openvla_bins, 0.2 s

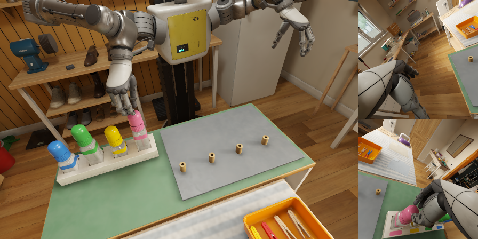R -155 -38 590, 9 74 67, -18 67 -72, 21, tips 15 32 134, 26 68 135, 7 69 135, -11 44 71. L 441 -286 735, 10 74 66, -66 -45 60, 104, tips 9 10 133, 25 -112 135, 7 -113 135, -11 -113 131. Base. Camera 1413, -9 -74 -66

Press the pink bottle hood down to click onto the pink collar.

128 131 130 128 128 128 43 128 129 128 128 130 128 127 128 128 128 128 129 128 128 128 128 128 128 255 128 128 128 128 128 128 128 128 128 128 128 128 128 128 128
